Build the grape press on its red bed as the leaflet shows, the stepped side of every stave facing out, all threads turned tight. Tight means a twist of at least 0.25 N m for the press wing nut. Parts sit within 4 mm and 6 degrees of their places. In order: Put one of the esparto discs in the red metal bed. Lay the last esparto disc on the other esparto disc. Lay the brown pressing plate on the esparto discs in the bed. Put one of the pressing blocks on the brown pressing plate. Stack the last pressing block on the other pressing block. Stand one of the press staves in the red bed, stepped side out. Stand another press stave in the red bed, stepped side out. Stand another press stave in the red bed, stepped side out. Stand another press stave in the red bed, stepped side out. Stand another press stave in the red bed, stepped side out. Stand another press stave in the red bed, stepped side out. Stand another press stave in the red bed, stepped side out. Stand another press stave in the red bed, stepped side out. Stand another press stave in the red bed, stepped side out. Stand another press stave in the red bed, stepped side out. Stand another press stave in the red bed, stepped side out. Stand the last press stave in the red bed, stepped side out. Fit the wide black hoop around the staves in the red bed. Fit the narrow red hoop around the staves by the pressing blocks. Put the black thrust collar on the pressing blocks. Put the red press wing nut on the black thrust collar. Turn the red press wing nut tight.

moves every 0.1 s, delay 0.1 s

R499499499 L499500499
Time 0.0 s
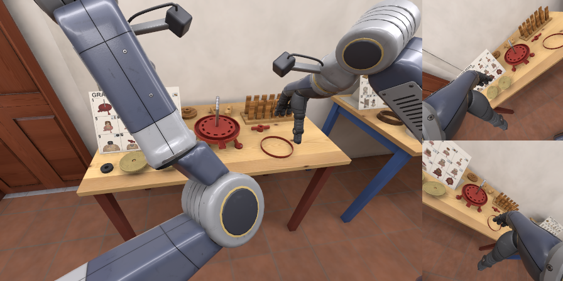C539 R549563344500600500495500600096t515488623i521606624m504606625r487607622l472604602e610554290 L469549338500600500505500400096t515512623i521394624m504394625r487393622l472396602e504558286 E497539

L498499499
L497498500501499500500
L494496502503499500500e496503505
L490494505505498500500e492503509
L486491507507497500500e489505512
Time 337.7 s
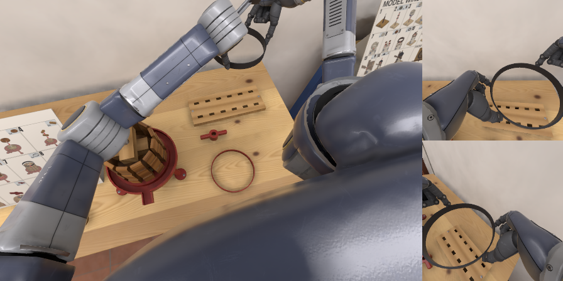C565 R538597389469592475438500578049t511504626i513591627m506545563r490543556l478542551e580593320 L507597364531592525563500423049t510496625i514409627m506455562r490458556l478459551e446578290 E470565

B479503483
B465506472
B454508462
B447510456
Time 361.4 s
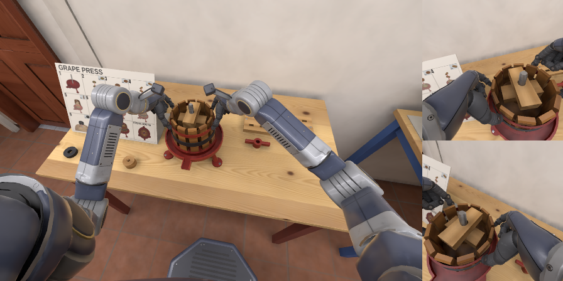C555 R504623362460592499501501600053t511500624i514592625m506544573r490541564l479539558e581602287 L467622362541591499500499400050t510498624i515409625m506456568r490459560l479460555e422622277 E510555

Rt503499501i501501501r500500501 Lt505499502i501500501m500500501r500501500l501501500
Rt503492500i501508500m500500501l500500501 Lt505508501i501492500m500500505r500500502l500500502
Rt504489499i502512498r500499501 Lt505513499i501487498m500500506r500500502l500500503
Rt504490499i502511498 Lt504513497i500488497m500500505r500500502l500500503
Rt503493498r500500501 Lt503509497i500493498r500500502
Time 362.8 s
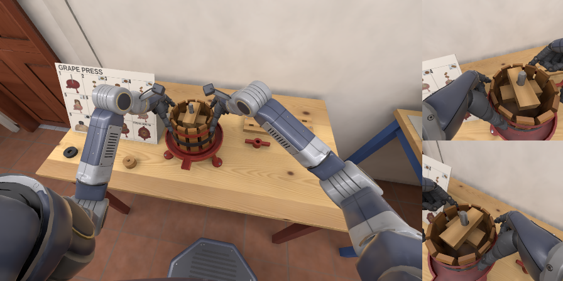C555 R503622362460591499501501600072t516487623i516605624m506543574r490540566l479539559e581602287 L467622362541591499500499400071t515512623i515396624m506456574r490460566l478461559e422622277 E510555

R521476500 L480476499
R517478499 L484477499
R510486499 L491486499
hold
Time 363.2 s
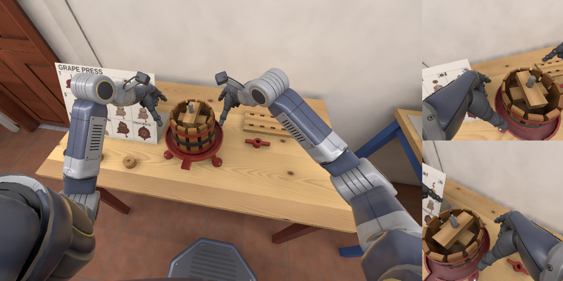C555 R511613362459591499501501600072t516487623i516605624m506543574r490540566l479539559e586598288 L459613362541591499500499400071t515512623i515396624m506456574r490460566l478461559e417618281 E510555

hold
L501499499
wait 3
R501500498 L501499499
hold
hold
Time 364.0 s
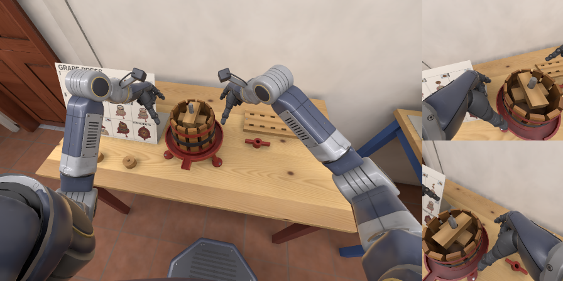C555 R512612362460591499501501600072t516487623i516605624m506543574r490540566l479539559e587598288 L458612362541591499500499400071t515512623i515396624m506456574r490460566l478461559e416617281 E510555

R501499499
hold
Lm500500501
Li503498500m499499512
Li506498500m498486535
Li507499500m499463546
Li505500500m501443535
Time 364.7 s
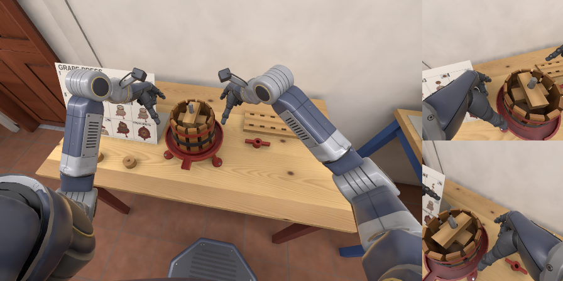C555 R512612362460591499501501600072t516487623i516605624m506543574r490540566l479539559e587598288 L458612362541591499500499400072t515512623i518395624m505455591r490460566l478461559e416617281 E510555

Lm502454515
Lm502473502
hold
hold
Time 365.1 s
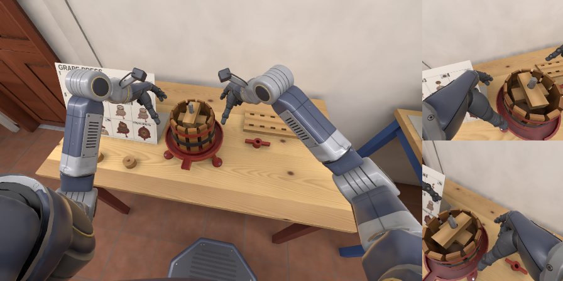C555 R512612362460591499501501600072t516487623i516605624m506543574r490540566l479539559e587598288 L458612362541591499500499400096t515512623i523395624m506397626r490460566l478461559e416617281 E510555

R513495494501500498500 L488505497500500502500t500499500m500500499e495499495
R526491488502500496500 L473511496500500504500t500498501i500502501m500503500
R536488483502500495500 L462514495500499504500
R542486481502500495500e525499481 L456517495500499505500t499497501i500504501m500503500
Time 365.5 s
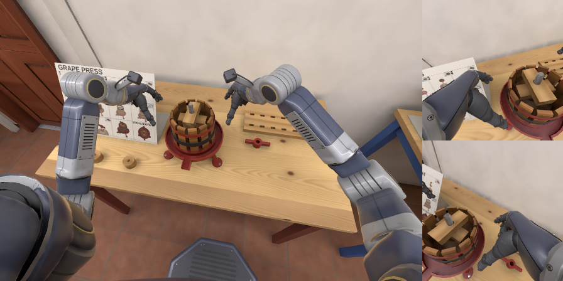C555 R518610360462593501501500600072t516488623i516605624m506544574r490540566l479539559e590598285 L452615362538592499500499400096t516511623i523395624m507395625r490460566l478461559e415617278 E510555

R545486480503499495500e527497479 L452518495500499506500
R545486480503499494500 L452519495500499506500t500497501i501503500m500503500
R545486481502500494500 L452518496500499506500t500495501i500501500m500501500
R544485481502500494500 L452518496500499506500t500491502i500503501m500503500r500499498l501500498
